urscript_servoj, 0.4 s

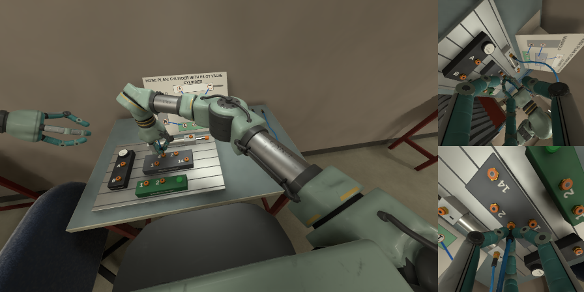R joints 87 -16 -89 51 -131 108 102, 537 158 109, 6 -1 -100, -35 94 -3, 7, tips 0 -12 146, 9 5 145, -11 6 146. L joints 105 71 -106 80 -61 74 -29, 545 380 233, 33 -69 -65, 92 8 38, 44, tips 0 30 147, 26 -15 147, -26 -15 147. Torso joints 321. Base. Head -10 48. Camera 102 -10 574, 66 -12 -75, -17 -98 0
servoj([1.5229, -0.2822, -1.5520, 0.8889, -2.2944, 1.8820, 1.7842]) # right
rq_move(242) # right
set_thumb([0.000, -0.012, 0.146]) # right
set_index([0.009, 0.005, 0.145]) # right
set_middle([-0.011, 0.006, 0.146]) # right
servoj([1.8265, 1.2386, -1.8581, 1.4039, -1.0626, 1.2998, -0.5007]) # left
rq_move(176) # left
set_thumb([0.000, 0.030, 0.147]) # left
set_index([0.026, -0.015, 0.147]) # left
set_middle([-0.026, -0.015, 0.147]) # left
set_torso([0.321])
set_base([0.000, 0.000, 0.0000])
set_head([-0.1746, 0.8378])

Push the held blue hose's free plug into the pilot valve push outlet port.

servoj([1.5216, -0.2837, -1.5530, 0.8842, -2.2930, 1.8818, 1.7806]) # right
rq_move(255) # right
set_thumb([0.000, 0.002, 0.138]) # right
set_index([-0.008, -0.006, 0.134]) # right
set_middle([0.009, -0.005, 0.134]) # right
servoj([1.8243, 1.2357, -1.8582, 1.3997, -1.0612, 1.3005, -0.5025]) # left
set_index([0.027, -0.015, 0.147]) # left
set_middle([-0.025, -0.015, 0.147]) # left
